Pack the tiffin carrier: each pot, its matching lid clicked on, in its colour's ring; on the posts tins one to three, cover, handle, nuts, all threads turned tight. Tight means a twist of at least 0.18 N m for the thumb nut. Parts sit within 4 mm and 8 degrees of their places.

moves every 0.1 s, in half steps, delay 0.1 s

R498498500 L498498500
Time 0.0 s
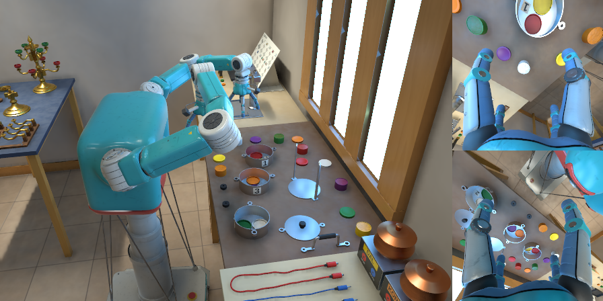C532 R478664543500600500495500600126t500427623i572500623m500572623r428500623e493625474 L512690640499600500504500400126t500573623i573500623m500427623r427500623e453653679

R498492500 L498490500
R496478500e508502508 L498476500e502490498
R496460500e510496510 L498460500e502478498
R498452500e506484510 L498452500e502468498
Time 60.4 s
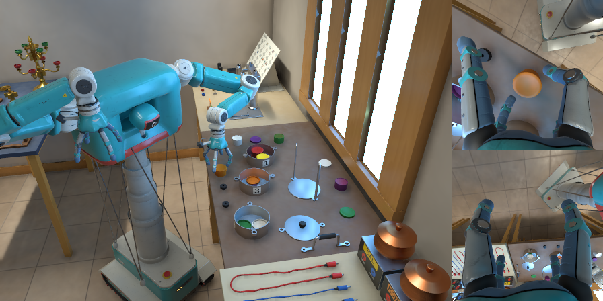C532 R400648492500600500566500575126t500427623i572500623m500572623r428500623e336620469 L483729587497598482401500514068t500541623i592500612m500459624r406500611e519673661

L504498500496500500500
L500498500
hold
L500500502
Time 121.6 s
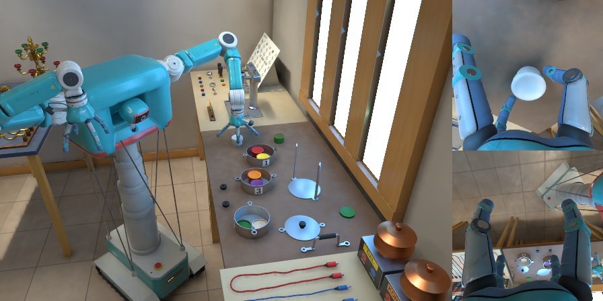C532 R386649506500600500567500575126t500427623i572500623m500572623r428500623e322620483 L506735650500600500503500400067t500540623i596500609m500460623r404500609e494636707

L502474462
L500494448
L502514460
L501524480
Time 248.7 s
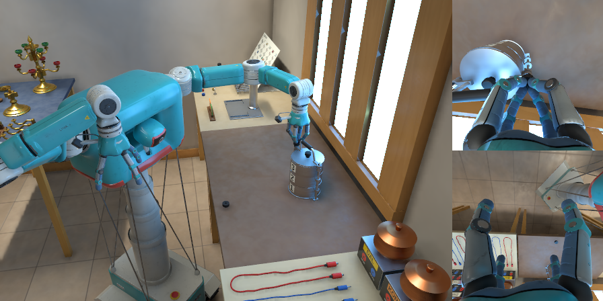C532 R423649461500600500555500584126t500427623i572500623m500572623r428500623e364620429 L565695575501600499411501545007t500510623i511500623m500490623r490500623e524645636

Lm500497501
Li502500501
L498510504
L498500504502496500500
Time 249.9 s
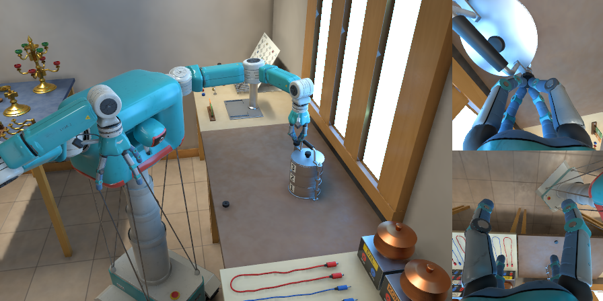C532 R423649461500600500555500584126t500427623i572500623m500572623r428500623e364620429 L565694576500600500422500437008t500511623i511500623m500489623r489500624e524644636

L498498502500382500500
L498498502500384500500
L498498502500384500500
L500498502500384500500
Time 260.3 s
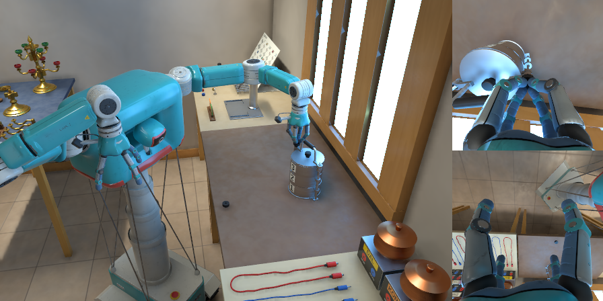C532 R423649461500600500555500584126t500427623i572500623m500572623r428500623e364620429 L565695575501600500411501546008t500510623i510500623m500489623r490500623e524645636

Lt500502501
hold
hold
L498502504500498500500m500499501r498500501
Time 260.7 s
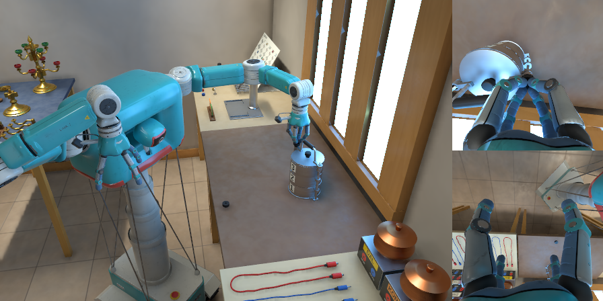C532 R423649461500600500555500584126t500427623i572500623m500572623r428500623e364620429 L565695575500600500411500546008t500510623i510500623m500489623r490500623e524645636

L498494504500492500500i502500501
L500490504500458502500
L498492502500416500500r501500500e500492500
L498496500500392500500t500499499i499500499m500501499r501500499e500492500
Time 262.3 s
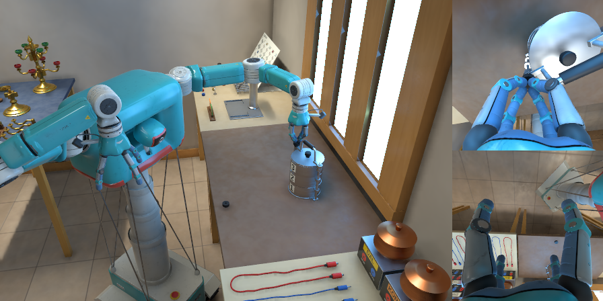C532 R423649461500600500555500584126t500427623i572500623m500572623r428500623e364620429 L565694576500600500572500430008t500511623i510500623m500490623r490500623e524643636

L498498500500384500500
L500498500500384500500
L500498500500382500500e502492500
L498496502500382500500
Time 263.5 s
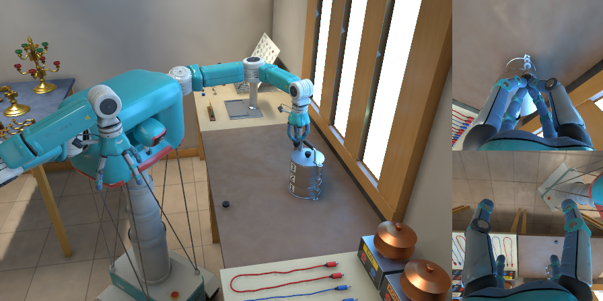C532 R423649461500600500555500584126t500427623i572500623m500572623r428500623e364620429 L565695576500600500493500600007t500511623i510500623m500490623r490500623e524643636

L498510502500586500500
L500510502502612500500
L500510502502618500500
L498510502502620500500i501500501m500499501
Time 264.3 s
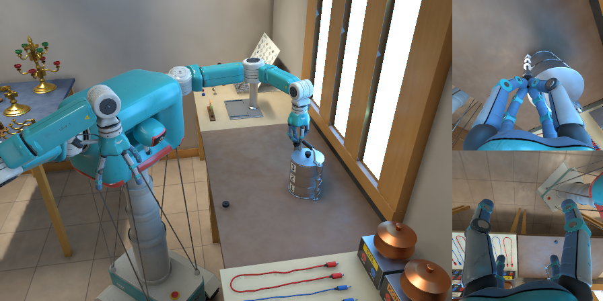C532 R423649461500600500555500584126t500427623i572500623m500572623r428500623e364620429 L565695576501600500599499515006t500510623i509500623m500491623r491500623e524643636

L498510502502620502500i502500501m500497501
L498510502502620502500i502500501r498500501
L496510502502618502500m500498501
L496510502502618500500t500501500
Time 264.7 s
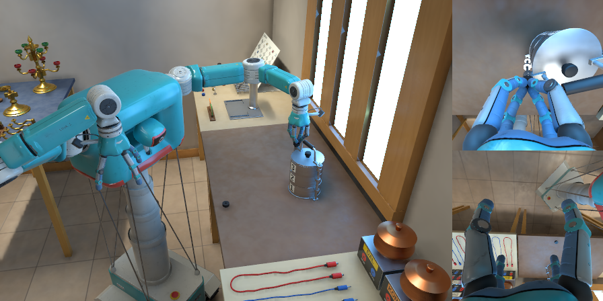C532 R423649461500600500555500584126t500427623i572500623m500572623r428500623e364620429 L565695575501600499575499433007t500509623i510500623m500489623r490500623e524644636

L496510504502620500500
L496510504502620502500
L498510504502620502500
L498510504502618500500
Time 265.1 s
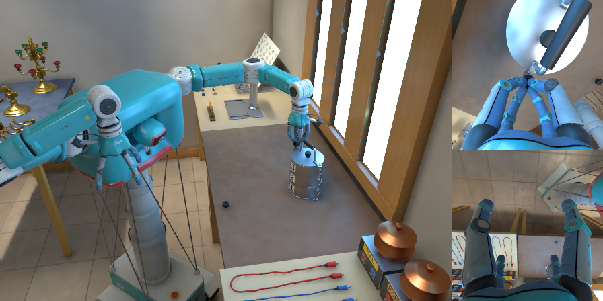C532 R423649461500600500555500584126t500427623i572500623m500572623r428500623e364620429 L565695575501600499507499400007t500510623i510500623m500490623r491500623e524644636

L498510504502620500500r497500501
L498510504502620500500t500501500
L498510504504618500500
L498510506504618500500i502500501
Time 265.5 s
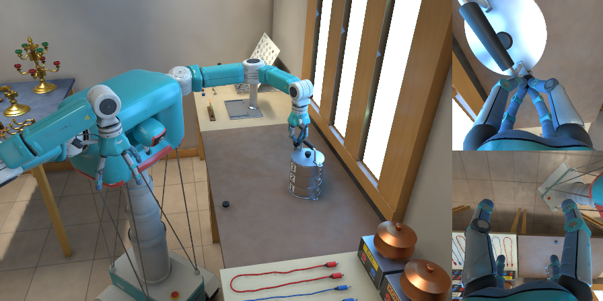C532 R423649461500600500555500584126t500427623i572500623m500572623r428500623e364620429 L565695575501600499428500430007t500510623i510500623m500490623r491500623e524644636

L498510504502620502500r497500501
L498510502502620502500t500501501
L498508502502618500500
L498508502502586500500
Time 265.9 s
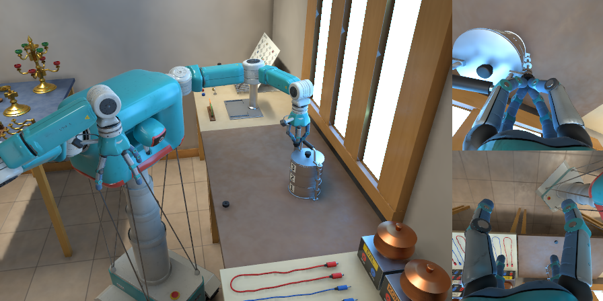C532 R423649461500600500555500584126t500427623i572500623m500572623r428500623e364620429 L565695575500600500402500521006t500510623i509500623m500490623r490500623e524645636

L498510502502538502500t500502501
Li503500501
hold
Li504500502m500498502r497500502
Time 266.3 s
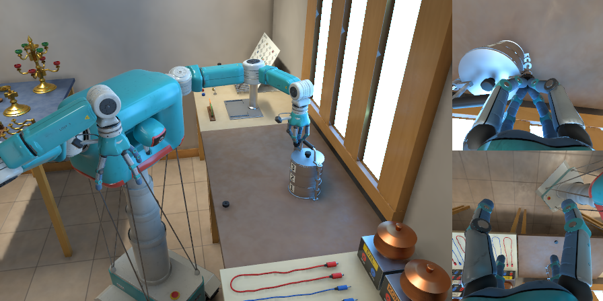C532 R423649461500600500555500584126t500427623i572500623m500572623r428500623e364620429 L565695575500600500411500546006t500509623i510500623m500490623r490500623e524645636

hold
L498502502500498500500t500503502
L498494502500492500500m500497501
L498490502500458502500t500502501e500490500
L498492502500416502500t500500499i500500499m500499500r500500499
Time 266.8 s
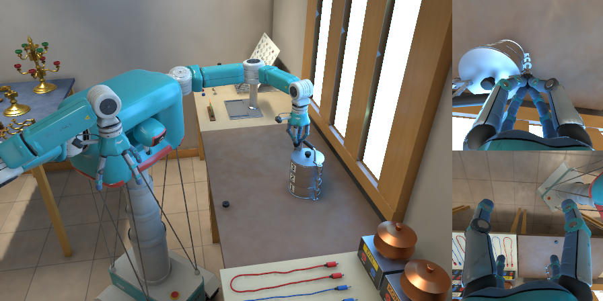C532 R423649461500600500555500584126t500427623i572500623m500572623r428500623e364620429 L565695576500600500410500543010t500512624i512500624m500489624r488500624e524644636

L498494502500392500500t500498499i498500499m500501499r502500499
L498498500500386500500m500502499
L500498500500384500500
L498498500500384500500
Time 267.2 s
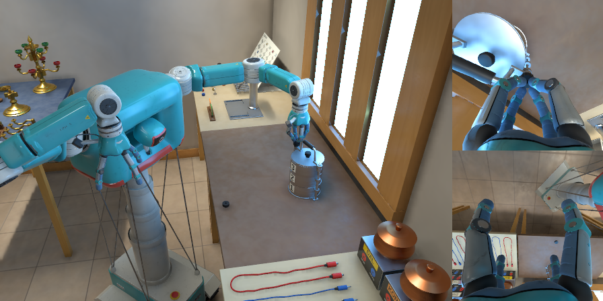C532 R423649461500600500555500584126t500427623i572500623m500572623r428500623e364620429 L565694576500600500402500482010t500511624i512500624m500488624r488500624e524643636

L498496502500384500500
L498496502500384500500
L500498502500384500500
L498498500500384498500
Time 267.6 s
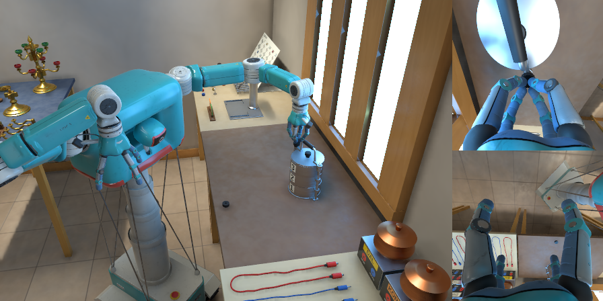C532 R423649461500600500555500584126t500427623i572500623m500572623r428500623e364620429 L565694576499600500451500413008t500510623i511500624m500489623r489500624e524643636

L498498500500384498500
L498496502498384500500
L500496502498384500500
L500498500500382500500e500494500
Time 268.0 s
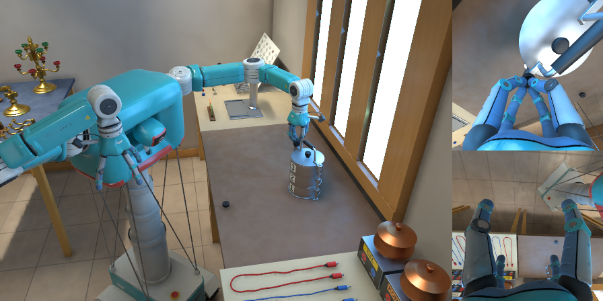C532 R423649461500600500555500584126t500427623i572500623m500572623r428500623e364620429 L565694576500600500545500411008t500510623i511500624m500489623r489500624e524643636

L498498500500384500500
L498496500500384500500
L498498502500384500500
L500498502500384500500
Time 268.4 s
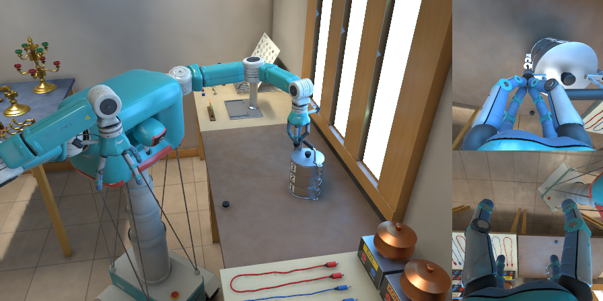C532 R423649461500600500555500584126t500427623i572500623m500572623r428500623e364620429 L565694575500600500597500478008t500510623i511500624m500489623r489500624e524643636

L498498502500384500500
L498496500500382500500
L498496500500384500500
L500498500498382500500
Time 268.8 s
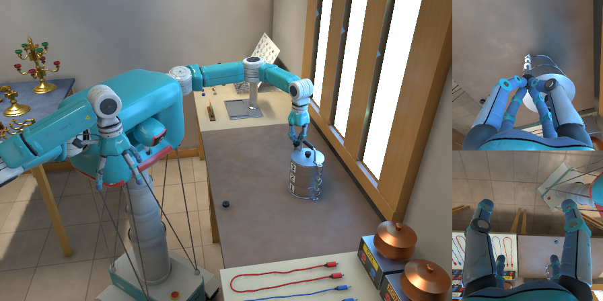C532 R423649461500600500555500584126t500427623i572500623m500572623r428500623e364620429 L565694576500600500580500560008t500510623i511500624m500489623r489500624e524642636

L500498502498384500500
L498498502500386500500
L498504502500422500500
L498514500500474500500
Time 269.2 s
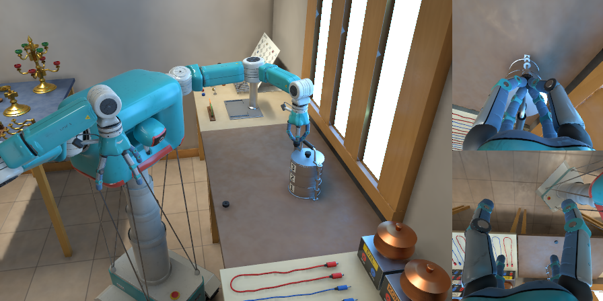C532 R423649461500600500555500584126t500427623i572500623m500572623r428500623e364620429 L565694576500600500506500600008t500510623i511500624m500489623r489500624e524643636

L498514500500536500500
L498512500500586500500
L500512500502612500500e502498498
L500512500502620502500
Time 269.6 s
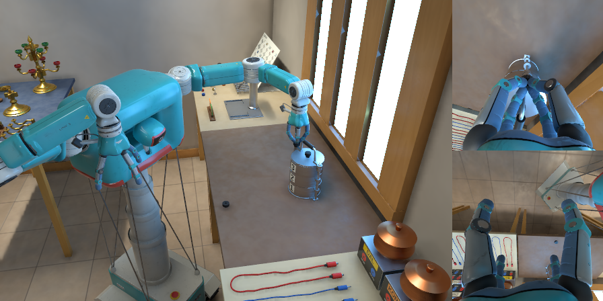C532 R423649461500600500555500584126t500427623i572500623m500572623r428500623e364620429 L565695576501600500522500598007t500510623i510500623m500490623r489500623e524643636

L498512502502618502500
L498512502500620500500
L498512502500620500500r501500500
L498510502502620500500
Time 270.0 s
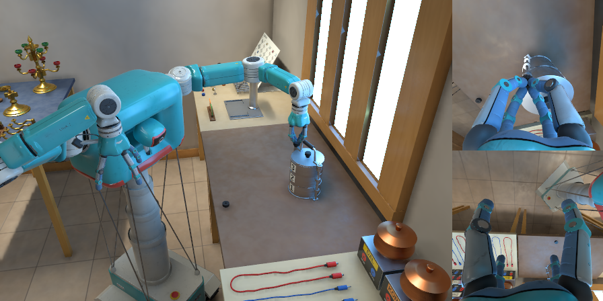C532 R423649461500600500555500584126t500427623i572500623m500572623r428500623e364620429 L565695575501600500589499546007t500510623i510500623m500490623r490500623e524642636

L498510500502618502500t500501500
L498510502502620502500r499500500
L496510502502618500500
L496510502502620500500
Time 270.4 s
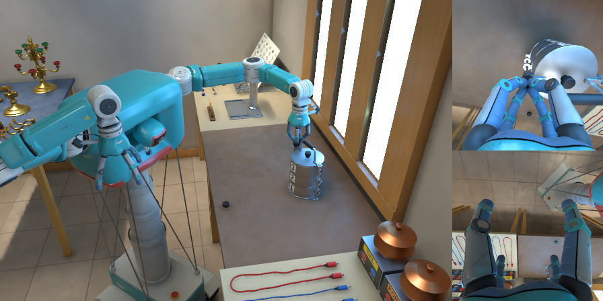C532 R423649461500600500555500584126t500427623i572500623m500572623r428500623e364620429 L565695575500600499592499461006t500510623i509500623m500490623r491500623e524643636

L498510502502618502500i502500501
L498510502502618502500m500498501r498500501
L498510504502618500500i503500501
L498510504502620500500
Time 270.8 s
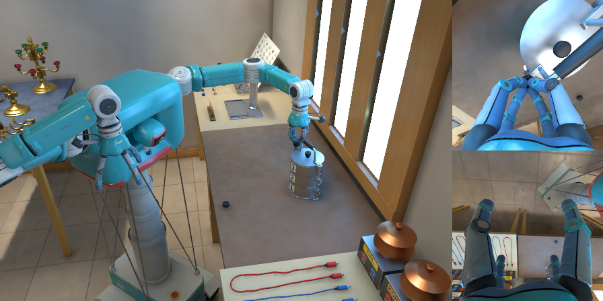C532 R423649461500600500555500584126t500427623i572500623m500572623r428500623e364620429 L565695575500600499540499408006t500510623i509500623m500491622r491500623e524644636

L498510504502620500500
L498510506502618502500m500497502
L498510506502620500500
L498510506502620500500r497500502
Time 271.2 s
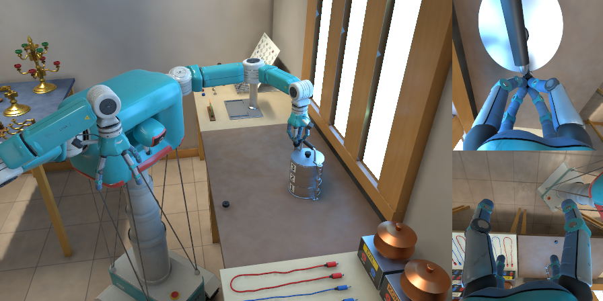C532 R423649461500600500555500584126t500427623i572500623m500572623r428500623e364620429 L565695575501600499455499411006t500510623i510500623m500491623r491500622e524644636

L500510506504620500500t500501501i502500502m500496502
L498510504502620500500i503500502
L498508500502620500500
L498510500502618500500m500496502r496500502
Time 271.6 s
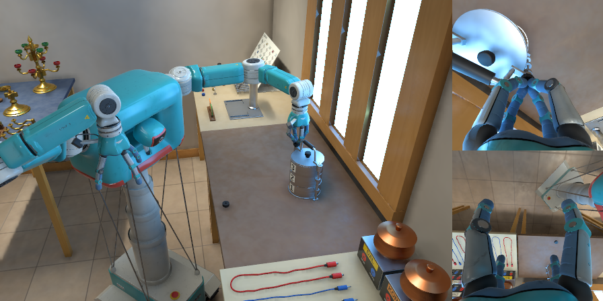C532 R423649461500600500555500584126t500427623i572500623m500572623r428500623e364620429 L565695576500600499401500488006t500510623i509500623m500491623r491500623e524644636

L498510502502584500500m500496502
L498510502502538502500i504500502
Lm500495502
Lr496500502
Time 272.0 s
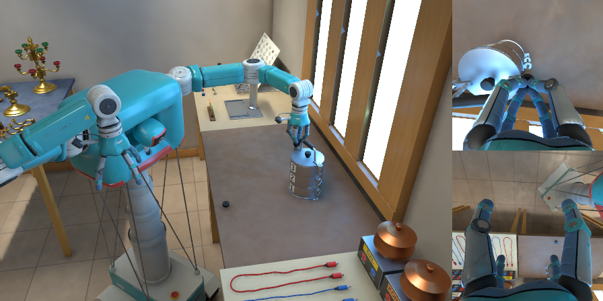C532 R423649461500600500555500584126t500427623i572500623m500572623r428500623e364620429 L565695575501600499410501545006t500509623i509500623m500490623r491500623e524644636

L498508502t500504502i506500502m500494502r494500502
L498492502502498500500t500514501i516500501m500484501r484500501
L498468502502492500500t500524500i526500500m500474500r474500500
L490442496500474500500t500518499i520500499m500480499r481500499
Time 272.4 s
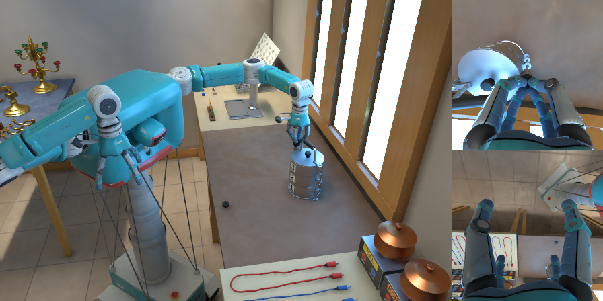C532 R423649461500600500555500584126t500427623i572500623m500572623r428500623e364620429 L565695576500600500411500546009t500511623i511500623m500489623r489500623e524644636

L478428489498452500500t500507499i508500499m500492499r492500499
L461452480500438500500t500499500i499500500m500501500r501500500e498472498
L443490469500434500500i497500500
L430524461500436500500r502500500
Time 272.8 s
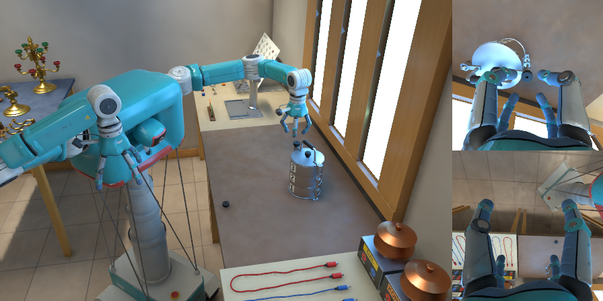C532 R423649461500600500555500584126t500427623i572500623m500572623r428500623e364620429 L562684574500600500402500521048t500530623i531500623m500469623r469500623e524639635

L424544457500440500500
L424552457500444500500
L424552457498446500500
L424552457498444500500
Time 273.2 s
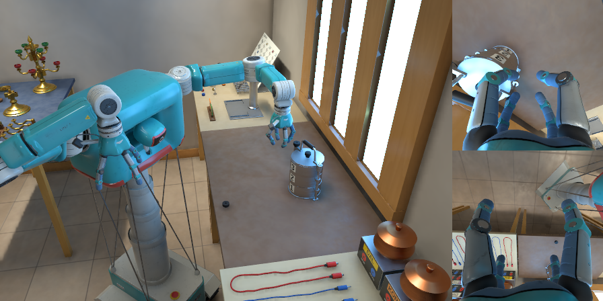C532 R423649461500600500555500584126t500427623i572500623m500572623r428500623e364620429 L545692564500600501404500471043t500528623i528500623m500472623r472500623e525642633

L424554457498444500500
L426552459500444500500
L424552459500444502500
L424552457498446500500
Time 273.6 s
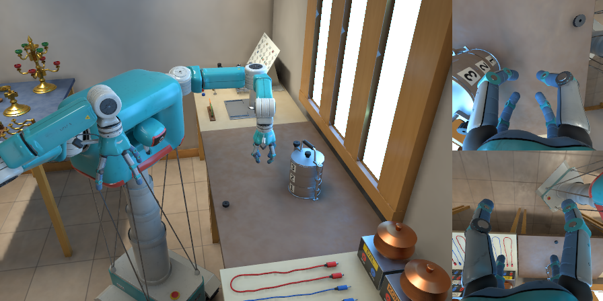C532 R423649461500600500555500584126t500427623i572500623m500572623r428500623e364620429 L528704554500600500425500434043t500528623i528500623m500472623r472500623e526648627

L424554457498446500500
L424552457500444500500
L424552457500444500500
L426552457500444500500
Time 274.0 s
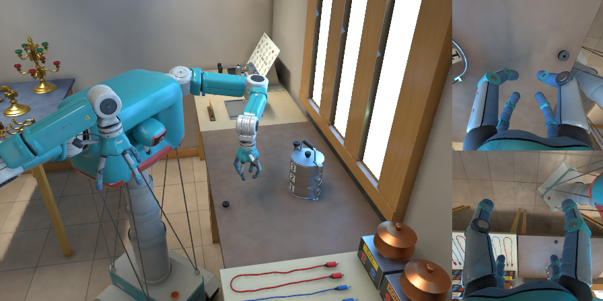C532 R423649461500600500555500584126t500427623i572500623m500572623r428500623e364620429 L512716545500600500457500410043t500528623i528500623m500472623r472500623e525657616

L426552459498446500500
L435542465498454500500
L451532474500466500500
L473518485500480500500
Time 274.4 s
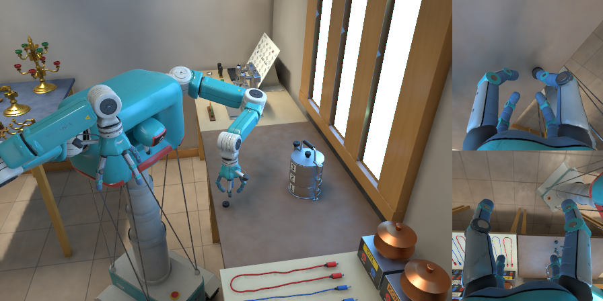C532 R423649461500600500555500584126t500427623i572500623m500572623r428500623e364620429 L496727535500600500494500400043t500528623i528500623m500472623r472500623e522667603

L490504496500492500500
hold
hold
hold
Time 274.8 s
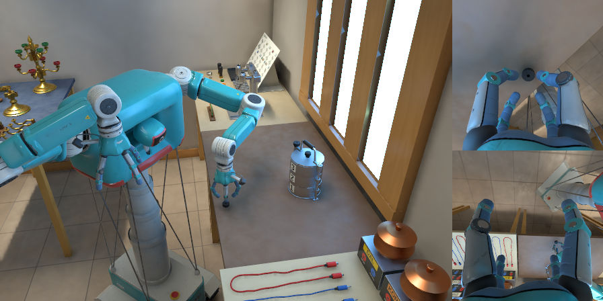C532 R423649461500600500555500584126t500427623i572500623m500572623r428500623e364620429 L493730533500600500503500400043t500528623i528500623m500472623r472500623e521670600

hold
hold
L500496502
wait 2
L500516498
L498534496
L498538498
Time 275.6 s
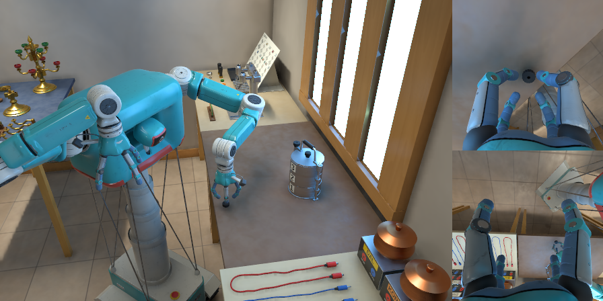C532 R423649461500600500555500584126t500427623i572500623m500572623r428500623e364620429 L493732533500600500503500400043t500528623i528500623m500472623r472500623e520670600

L498532500t500495500i496500500m500505500r504500500
L498526500t500488500i488500500m500513500r512500500
L498520502t500487500i488500500r512500500
Li488500500m500511500r512500500
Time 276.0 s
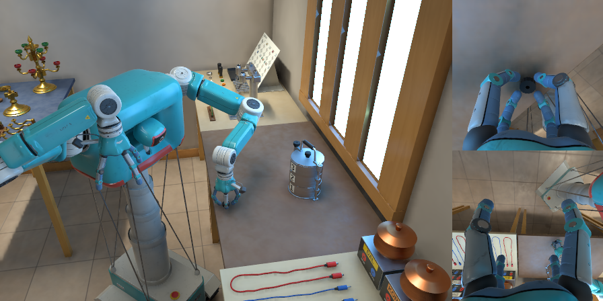C532 R423649461500600500555500584126t500427623i572500623m500572623r428500623e364620429 L493739533500600500503500400029t500521624i522500623m500478624r478500623e519674600

L500500500t500496498i495500498m500506497r505500498
Lt500493495i491500494m500512493r510500494
Lt500489494i485500491m500518490r516500491
Lt500493496i491500495m500512494r510500494
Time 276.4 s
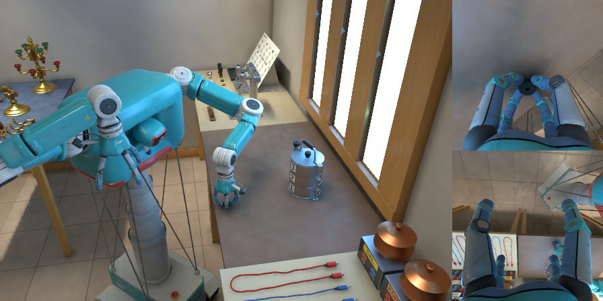C532 R423649461500600500555500584126t500427623i572500623m500572623r428500623e364620429 L493740533500600500503500400021t500517623i517500622m500482623r482500623e519675600

Lm500511495r509500495
Lr509500496
Li492500496
hold
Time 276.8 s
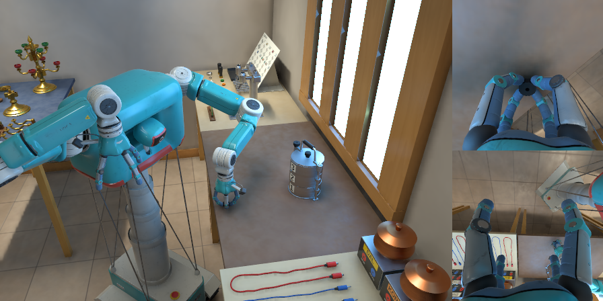C532 R423649461500600500555500584126t500427623i572500623m500572623r428500623e364620429 L493740533500600500503500400021t500517622i517500622m500482623r482500622e519675600

hold
L500478500500496500500
L504460500500490500500
L520446501500474500500
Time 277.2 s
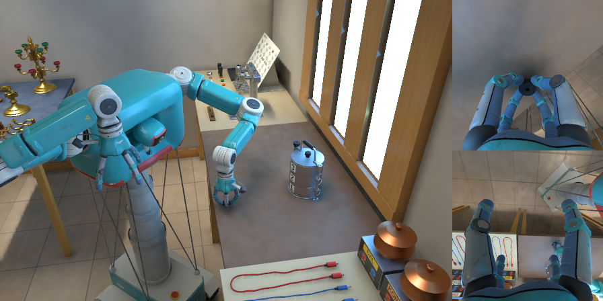C532 R423649461500600500555500584126t500427623i572500623m500572623r428500623e364620429 L493737533500600500505500400021t500517622i517500622m500482623r482500622e519674600

L534440502500456500500
L540444502500454500500
L536456502500464500500
L520476501500480500500
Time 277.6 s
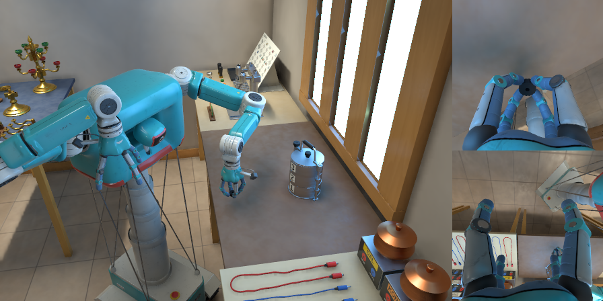C532 R423649461500600500555500584126t500427623i572500623m500572623r428500623e364620429 L500726533500600500534500406021t500517622i517500622m500482623r482500622e521669602

hold
hold
hold
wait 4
B504500503
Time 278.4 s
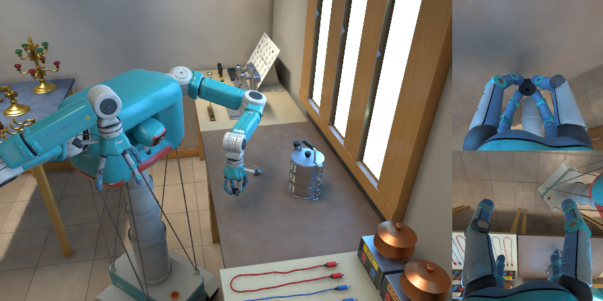C532 R423649461500600500555500584126t500427623i572500623m500572623r428500623e364620429 L502725533500600500539500408021t500517622i517500622m500482623r482500622e522668603

B516500513
B531501527
B543501536
R508500498 B547501540
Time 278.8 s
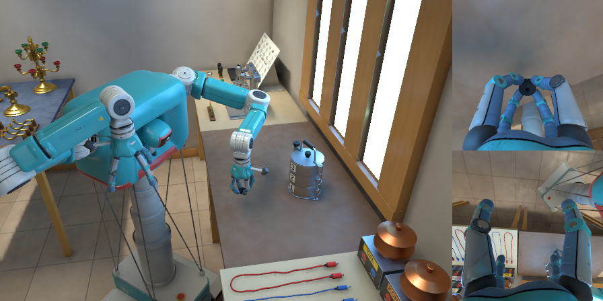C532 R432648458500600500552500585126t500427623i572500623m500572623r428500623e375620424 L509724533500600500542500409021t500517622i517500622m500482623r482500622e527668603

B545502539
B535503526
B520504507
L492494502
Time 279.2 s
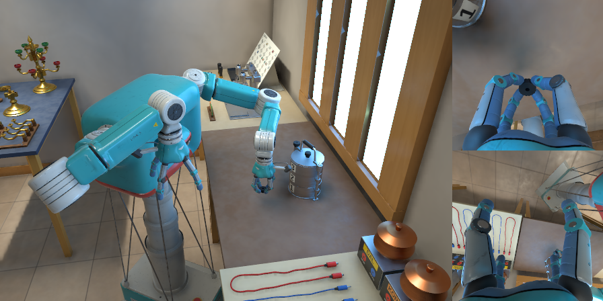C532 R464649451499600500541500591126t500427623i572500623m500572623r428500623e408620411 L530725535499600500553501415021t500517622i517500622m500482623r482500622e536668608

hold
hold
hold
hold
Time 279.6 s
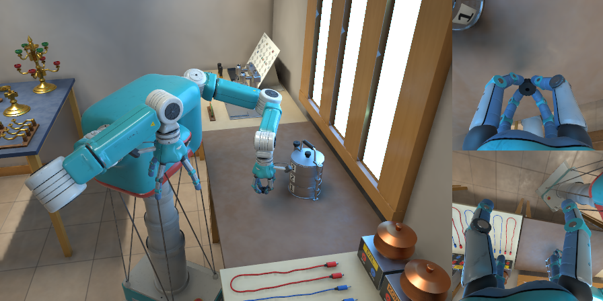C532 R462649451500600500542500591126t500427623i572500623m500572623r428500623e408620411 L529725534500600500552500414021t500517622i517500622m500482623r482500622e538668606

Li493500497r510500495
hold
hold
hold
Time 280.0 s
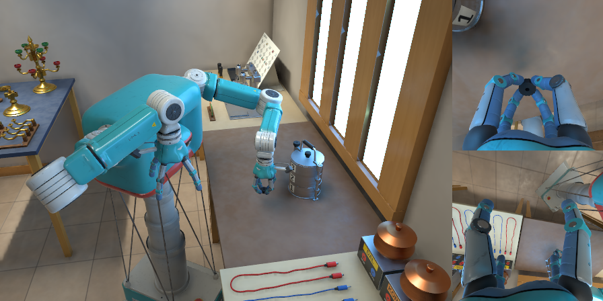C532 R462649451500600500542500591126t500427623i572500623m500572623r428500623e408620410 L529724534500600500552500414021t500517622i517500622m500482623r483500622e539668606

L502494500500498500500 B500500500
L520480501500486500500
L544464502500470500500
L562448503500456500500
